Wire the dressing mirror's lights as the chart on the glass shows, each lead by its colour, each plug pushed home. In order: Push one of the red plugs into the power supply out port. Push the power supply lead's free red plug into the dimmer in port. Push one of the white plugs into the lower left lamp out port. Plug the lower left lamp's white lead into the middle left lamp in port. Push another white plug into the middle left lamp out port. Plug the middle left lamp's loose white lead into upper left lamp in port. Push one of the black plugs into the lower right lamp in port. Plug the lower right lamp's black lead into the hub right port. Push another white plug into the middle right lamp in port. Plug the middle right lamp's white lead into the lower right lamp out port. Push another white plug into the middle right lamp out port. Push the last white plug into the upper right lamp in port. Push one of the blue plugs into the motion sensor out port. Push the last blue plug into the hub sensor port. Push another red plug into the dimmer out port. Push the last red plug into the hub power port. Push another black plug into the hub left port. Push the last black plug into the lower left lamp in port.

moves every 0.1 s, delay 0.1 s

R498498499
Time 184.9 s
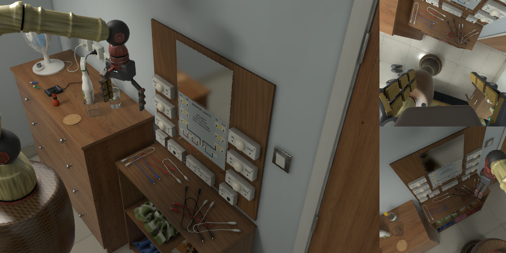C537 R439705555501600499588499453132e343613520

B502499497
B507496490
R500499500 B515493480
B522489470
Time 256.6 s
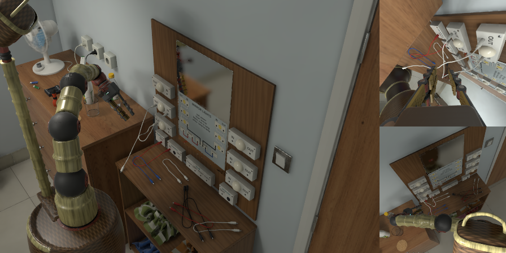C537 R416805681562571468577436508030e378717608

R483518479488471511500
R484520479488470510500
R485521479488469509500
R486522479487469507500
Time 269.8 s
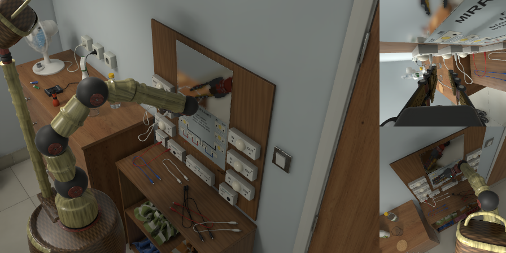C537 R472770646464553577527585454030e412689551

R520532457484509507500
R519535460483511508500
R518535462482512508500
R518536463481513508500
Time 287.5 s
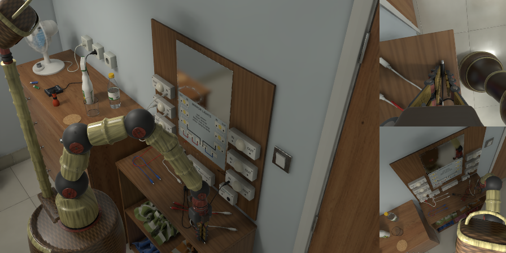C537 R510872541503600494415500447011e451715540

R500475492
R502465479
R502463468501498500500
R503464468501489501500
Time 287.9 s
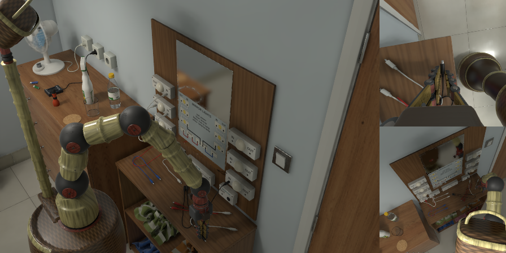C537 R510863537504600494415500447011e447710538

R502468477500478501500
R499475495499468501500
R496481513500462501500
R493486526500462501500
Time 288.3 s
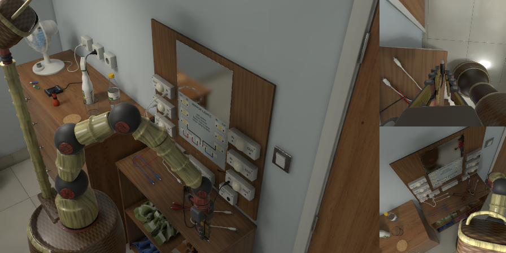C537 R511850527504600497435500424011e440702532

R493490533501464500500
R493492539501467500500
R491495543501469500500
R490498547501472500500
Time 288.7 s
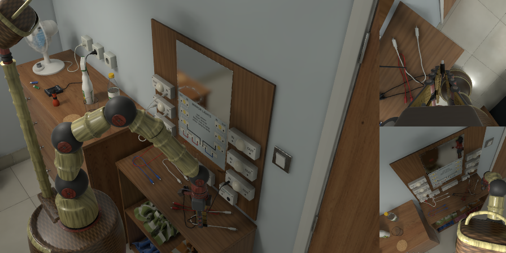C537 R509846541505600499483500401011e436699538

R490500549501474500500
R491502551501475500500
R491504552501477499500
R490506553502479499500
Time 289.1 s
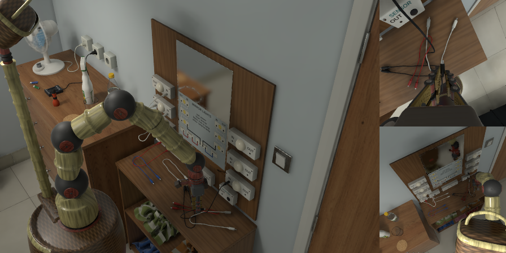C537 R505846562504600500524499403011e435699547

R490506554502480499500
R491507555501482500500
R492508556501485500500
R492509556502488499500
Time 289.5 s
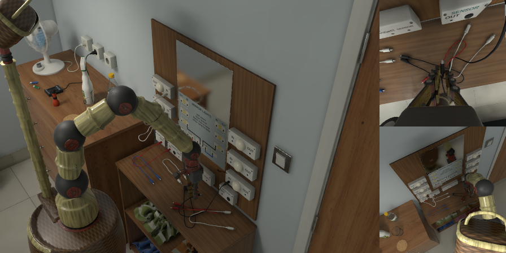C537 R502850585505600502552499414011e436702557

R494508553502492499500
R496507546
R499506538501499500500
R501504528
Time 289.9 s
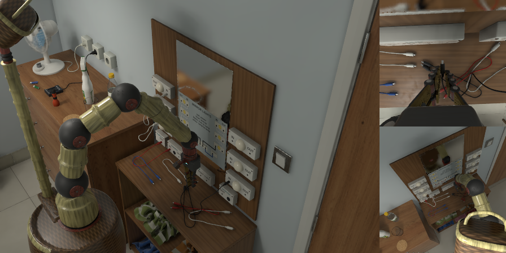C537 R500854608505600503562499422011e437706569

R503501518
R503499508
hold
hold
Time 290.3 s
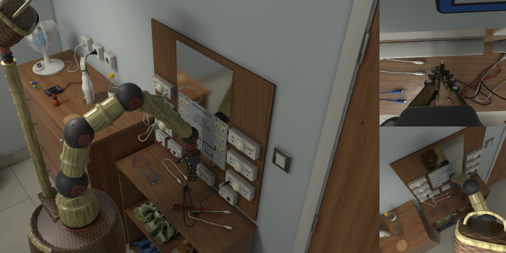C537 R501855617505600504563500422011e439709574

R500499499
hold
hold
R500499499
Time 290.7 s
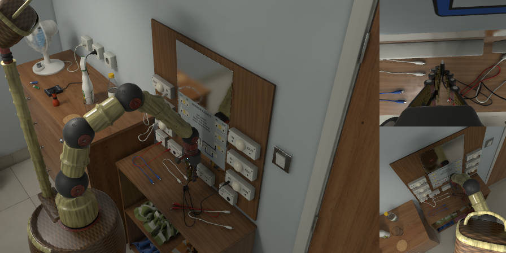C537 R501855617505600504562500422011e439709574

R500499498
hold
hold
R500498499
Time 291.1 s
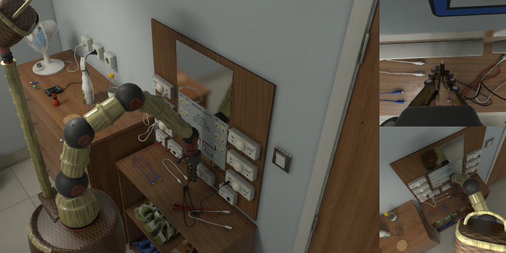C537 R501855617505600504562500422011e439710574

hold
R501498500
R503499501501499500500
R504499502501498499500
R504499502
R503498502
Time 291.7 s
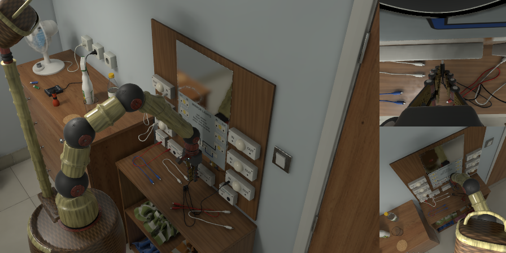C537 R503856618506600505564500423011e440710574

R503498502
R504498503
R505497503
R505497503501500499500
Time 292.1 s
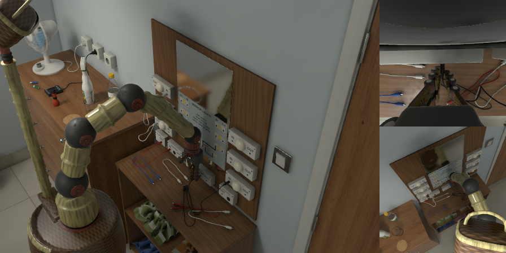C537 R504856619506600504564500423011e441711575

R506496504
R507496504
R508496505
R508496505
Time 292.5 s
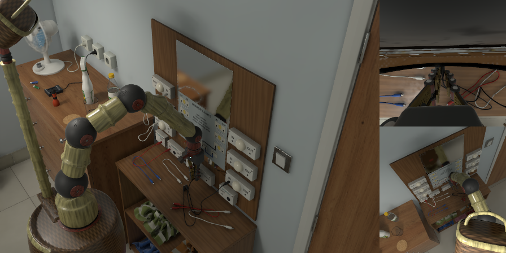C537 R505855619505600504564500423011e441712576

R508496505
hold
hold
R503497501501500499500
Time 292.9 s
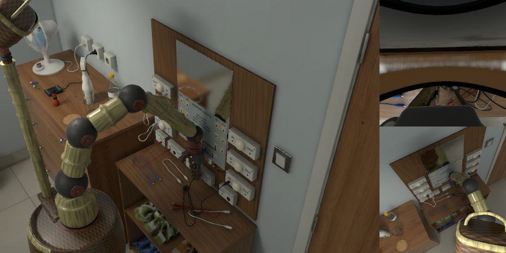C537 R506856620505600504564500423011e442712576

R500498499500500500500
hold
R499498498500500500513
hold
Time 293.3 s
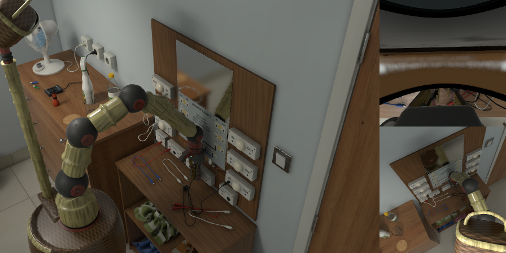C537 R506856620505600504564500423011e442712576

hold
hold
hold
hold
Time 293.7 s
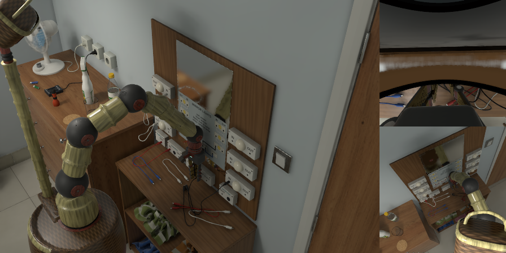C537 R506855620505600504564500423024e442712576

R499497498
R496488494
R492478487500501500500
R489473472500503500500
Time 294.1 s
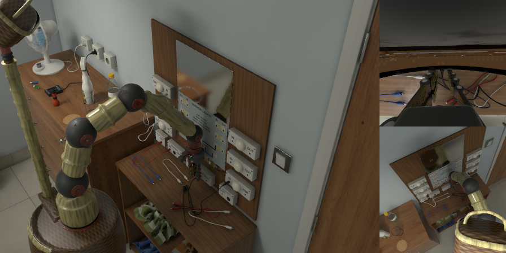C537 R505853618505600504564500423024e441710575

R488475459500505500506
R490481450500509501500
R493488446500512501500
R497495445499515501500
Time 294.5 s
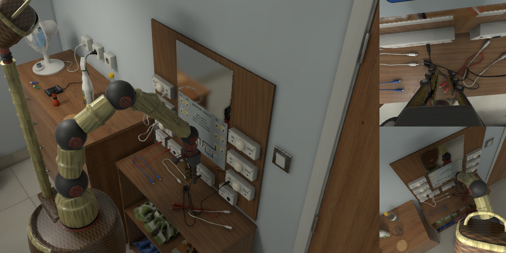C537 R500843601505600504556501417025e433701564

R500498445499517501500
R505500446499518501500
R509501447499518501500
R515503450499519500500
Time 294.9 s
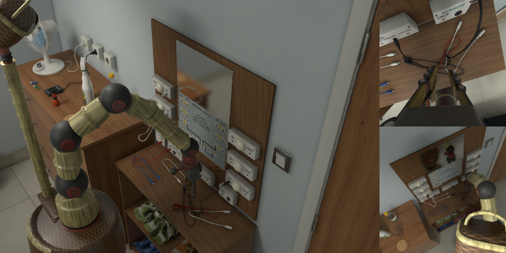C537 R501843578505600503534501406030e431697553

R520505453499521500500
R527508459498522500500
R534510467498522500500
R539514478499522500500
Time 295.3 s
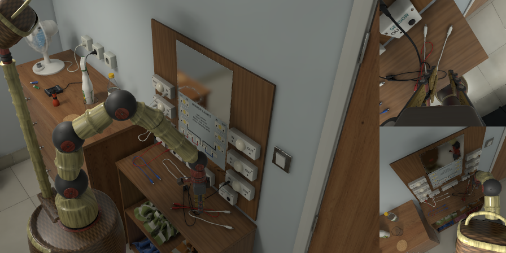C537 R511846559505600501504501400030e436699546

R543516487499522499500
R543519497499518499500
R539521504499514499500
R531523507499509499500
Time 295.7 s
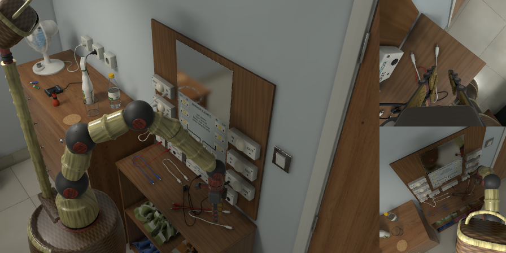C537 R529854554504600499475500403030e451709544

R523522507500505498500
R514519504500502498500
R507514502
R502508501
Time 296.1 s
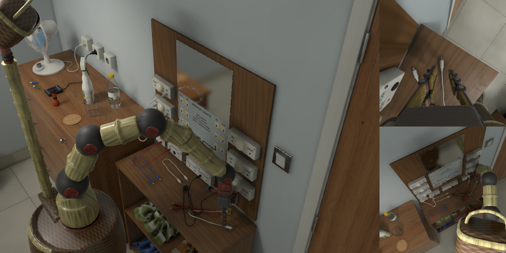C537 R538863556505600498469500405030e460719546

hold
R498499501
hold
hold
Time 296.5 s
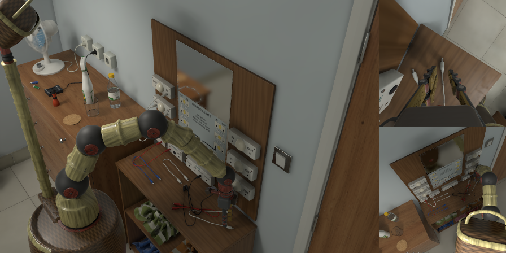C537 R538864557506600498469500405030e462721547

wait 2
R498498501
hold
R498498500
hold
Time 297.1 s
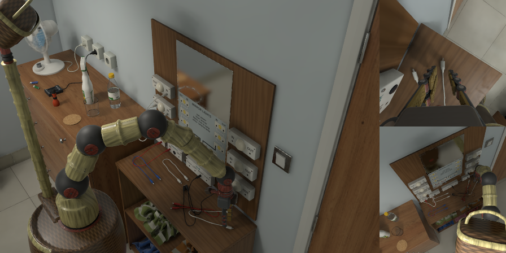C537 R538864557506600498469500405030e462721547

hold
R499503500500502500492
R499509500500503500500
R500513500500502500500
R500512500
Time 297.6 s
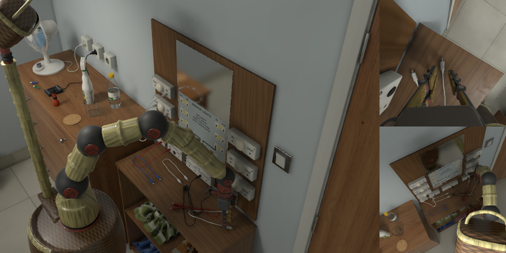C537 R538867557506600498467500406029e463722547

R500509500
R499507500
hold
R498500500500501500500
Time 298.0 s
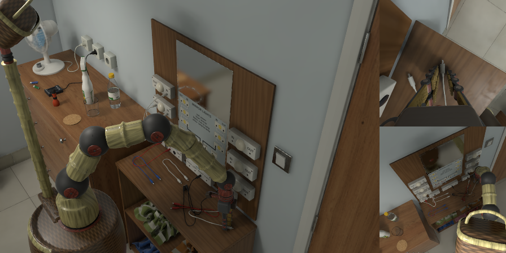C537 R539872557505600498466500406022e465726547

hold
R498499500500500500478
hold
hold
hold
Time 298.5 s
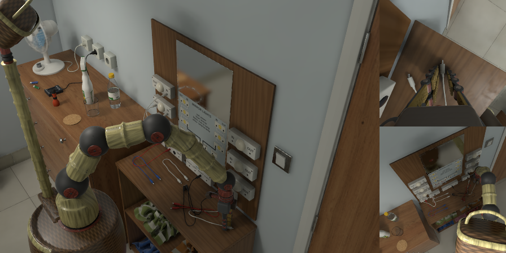C537 R539872557505600498466500406022e465726547

hold
hold
hold
hold
